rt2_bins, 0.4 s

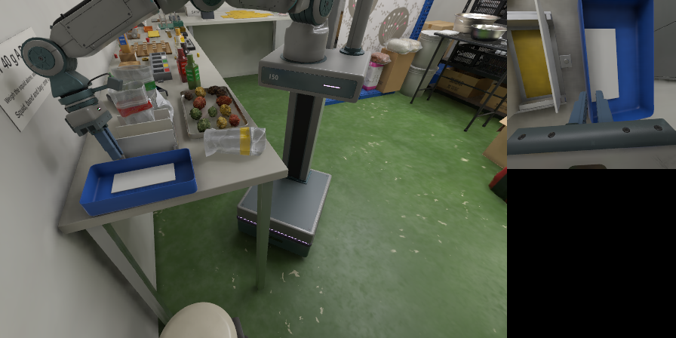R 666 -292 885, 3 33 -94, 71 65 26, 14. Base. Camera 938 211 1236, -68 -31 -66, -42 91 0

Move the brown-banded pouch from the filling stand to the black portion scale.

0 116 126 163 124 131 117 223 128 128 128
